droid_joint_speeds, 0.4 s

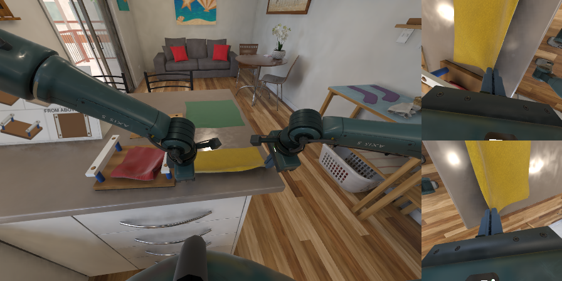R joints 91 61 -97 123 -110 75 -27, 441 -233 941, 33 2 -94, 94 4 33, 2. L joints 122 10 -129 113 -92 52 10, 433 36 940, 33 1 -94, -94 -3 -33, 2. Torso joints 390. Base. Head -5 40. Camera 114 -8 1328, 77 -7 -64, -9 -100 0

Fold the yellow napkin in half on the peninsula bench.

[-0.06, 0.06, -0.04, 0.13, -0.14, -0.03, 0.08, 0.95, -0.01, -0.04, -0.03, 0.13, -0.18, -0.02, 0.25, 0.96, 0.001, 0.000, 0.000, 0.000, 0.00, 0.00]
